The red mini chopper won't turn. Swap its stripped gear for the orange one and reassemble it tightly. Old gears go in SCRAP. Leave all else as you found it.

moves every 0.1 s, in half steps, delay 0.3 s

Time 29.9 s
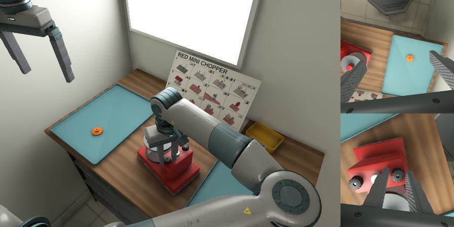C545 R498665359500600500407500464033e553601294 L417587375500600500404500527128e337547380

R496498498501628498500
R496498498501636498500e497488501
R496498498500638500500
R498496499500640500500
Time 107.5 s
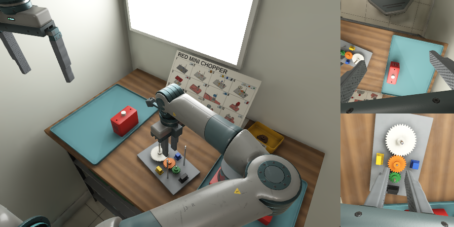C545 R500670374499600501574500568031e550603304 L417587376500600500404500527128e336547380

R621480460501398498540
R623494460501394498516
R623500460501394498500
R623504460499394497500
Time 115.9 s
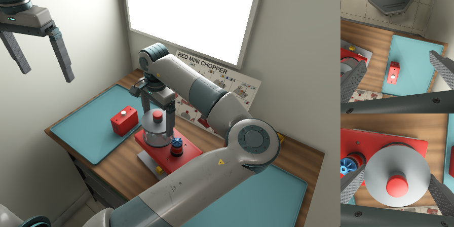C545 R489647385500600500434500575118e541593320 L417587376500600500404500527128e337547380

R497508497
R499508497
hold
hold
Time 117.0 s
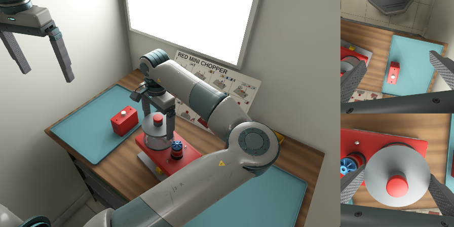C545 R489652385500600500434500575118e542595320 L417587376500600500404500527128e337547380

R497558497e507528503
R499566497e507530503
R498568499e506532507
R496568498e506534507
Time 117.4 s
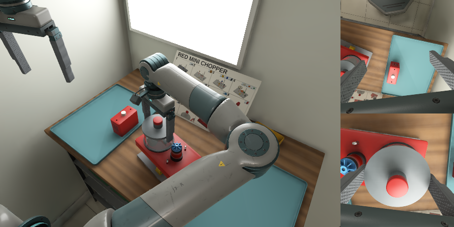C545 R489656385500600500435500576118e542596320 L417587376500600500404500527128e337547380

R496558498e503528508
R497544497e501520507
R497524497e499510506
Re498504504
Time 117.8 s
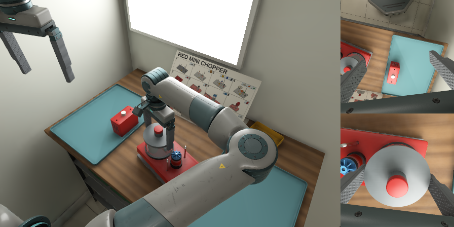C545 R489668385500600500435500576118e543602320 L417587376500600500404500527128e337547380

hold
hold
hold
R498494499
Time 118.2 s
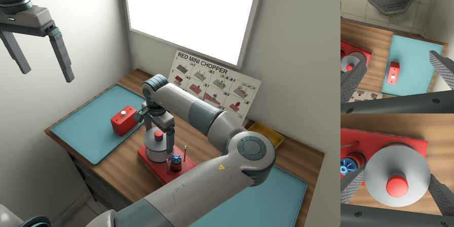C545 R489673385500600500435500576118e544604320 L417587376500600500404500527128e337547380

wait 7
R497498497500500500510
hold
hold
hold
R498492499
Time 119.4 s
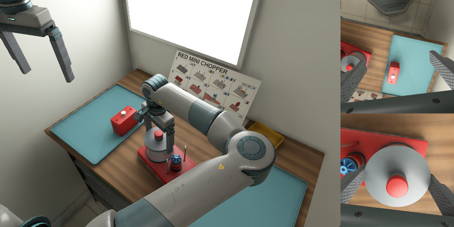C545 R489673385500600500435500576126e544604320 L417587376500600500404500527128e337547380

R498468499
R496440500500502500500
R488414508500510500500
R473408521500522500500
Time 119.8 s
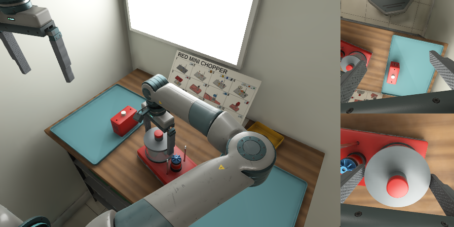C545 R489673385500600500435500576128e544604320 L417587376500600500404500527128e337547380

R448424547500544500500e453450556
R424452571500566500500e432454584
R408484588501582498500e418464599
R400506596501588498500e412478605
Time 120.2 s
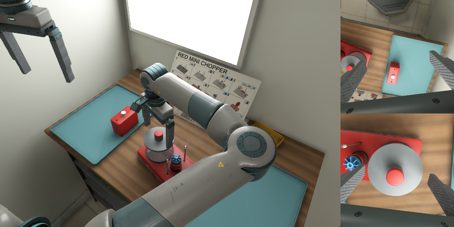C545 R488661387500600500439500579128e542599321 L417587375500600500404500527128e337547380

R400520596501590498500e409490602
R401528594502588501500e403496599
R401534594502588501500
R404536593502586501500
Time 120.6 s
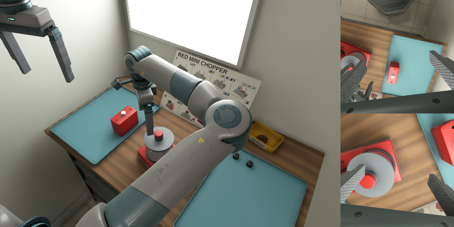C545 R477656398500600499470501595128e530592336 L417587376500600500404500527128e337547380

R409538586503582499500
R420540576503572499500
R442540555503552499500
R466538533503532499500
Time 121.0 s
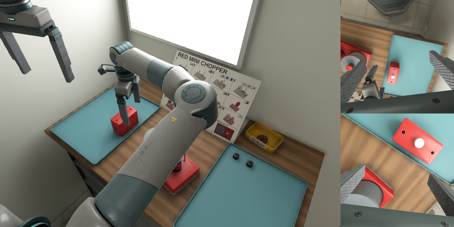C545 R459662416500600499527501596128e514592352 L417587376500600500404500527128e337547380

R485524515
R494512504504506502500
hold
hold
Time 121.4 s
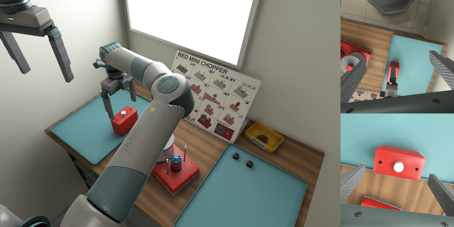C545 R448668427501600499558501582128e501595361 L417587376500600500404500527128e337547380

hold
hold
R498498499
R498502499
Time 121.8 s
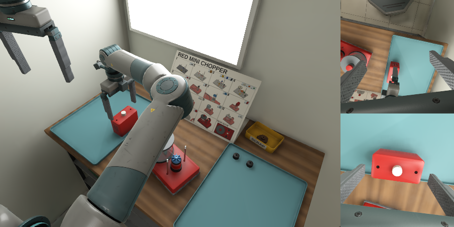C545 R447670428500600500560500580128e501596362 L417587376500600500404500527128e337547380

R498520499
R499538497
R499554497
R499558497
R499552497
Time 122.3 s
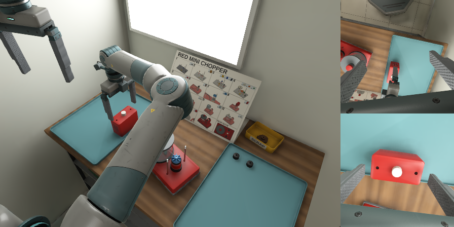C545 R447672428500600500560500580128e501596362 L417587376500600500404500527128e337547380

R499540497
hold
hold
R498500499
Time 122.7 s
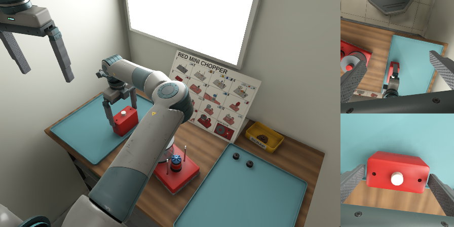C545 R447681428500600500560500580128e502601363 L417587376500600500404500527128e337547380

hold
hold
R499498497500500500480
hold
hold
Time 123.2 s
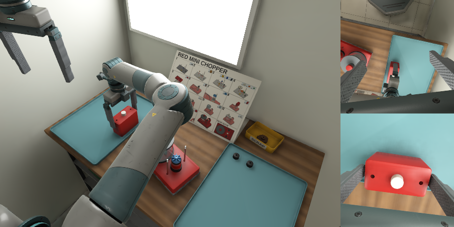C545 R447683428500600500560500580128e502603363 L417587376500600500404500527128e337547380

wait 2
R499484497
R499460497
R498434499e490464498
R499420497
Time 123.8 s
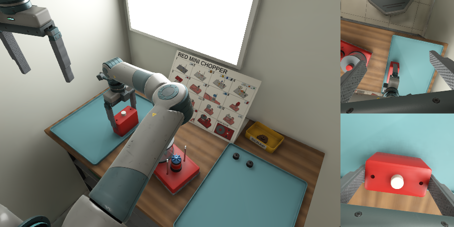C545 R447683428500600500560500580117e502603363 L417587376500600500404500527128e337547380

R502410496
R506404492
R521398477498502499500
R540400454498504499500
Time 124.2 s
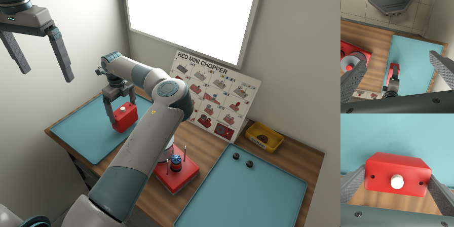C545 R447675428500600500560500580118e501598362 L417587376500600500404500527128e337547380

R561408433500506500500
R576420418500508500500
R585432408500510500500e582464418
R589444404498510499500e582470414
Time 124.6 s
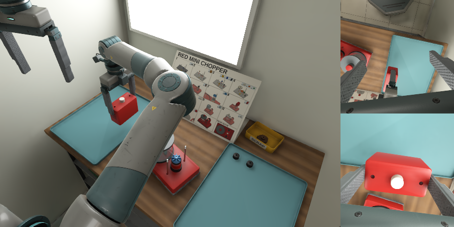C545 R450659425500600500561500580118e504590358 L417587376500600500404500527128e337547380

R591452403498510499500
R591456398498510499500
R591460398498510499500
R593460399498510499500
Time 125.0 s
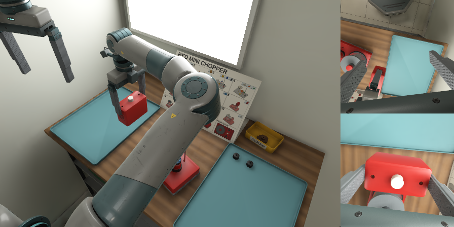C545 R463647411500600501565499576118e517583345 L417587376500600500404500527128e337547380

R593462399498510499500e570502397
R593466399497510501500e565506393
R592474396497510501500
R594482397498510499500
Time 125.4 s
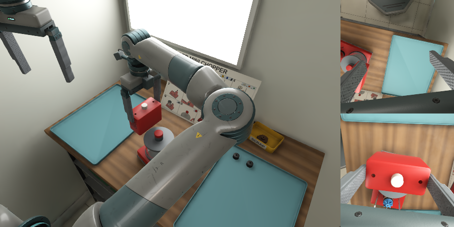C545 R477641397500600501568499573118e531581328 L417587376500600500404500527128e337547380

R587502403498508499500
R577526416498508499500
R556544437
R532550464
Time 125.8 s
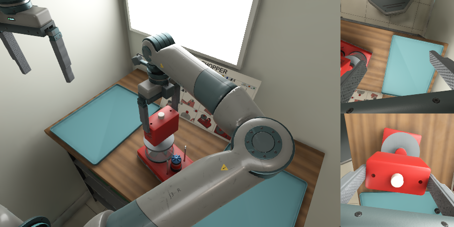C545 R495636378499600501573500569118e542583309 L417587376500600500404500527128e337547380

R512540483
hold
hold
hold
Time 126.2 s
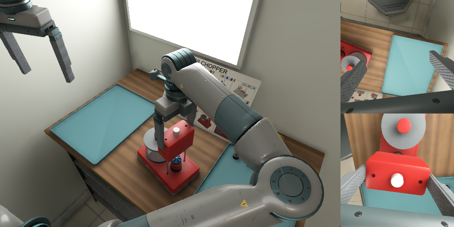C545 R506642366499600500575500566118e549591296 L417587375500600500404500527128e337547380

hold
hold
R496502498e497492501
R498520499e500500500
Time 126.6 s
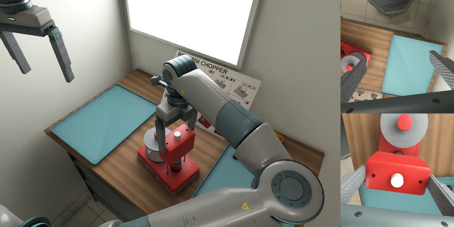C545 R506645366500600500575500566118e550592295 L417587376500600500404500527128e337547380

R497544501e504514502
R497564501
R498576499
R498578499
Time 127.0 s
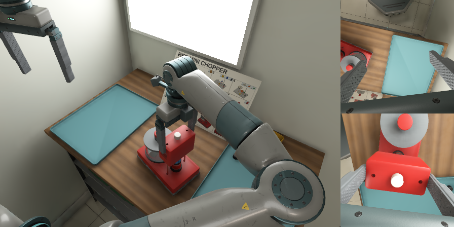C545 R506646366500600500575500566118e550592295 L417587376500600500404500527128e337547380

R498576499
R496564498
R496552498
R496544498
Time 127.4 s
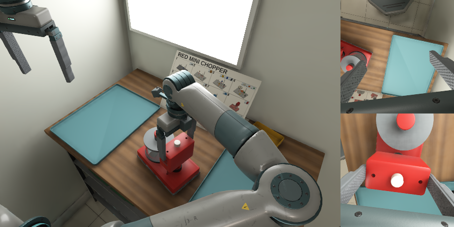C545 R506658366500600499575501566118e551597295 L417587376500600500404500527128e337547380

R498538499e500508504
R496526498e501506503
hold
hold
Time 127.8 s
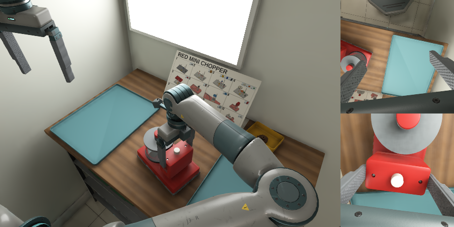C545 R506668366500600500575500566118e552602295 L417587376500600500404500527128e337547380

hold
hold
R498498499500500500500
hold
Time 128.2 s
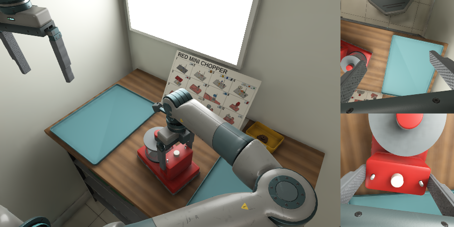C545 R506672366500600500575500566118e552602295 L417587376500600500404500527128e337547380

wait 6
R496498498500500500510
hold
hold
hold
R498490499
R499468497
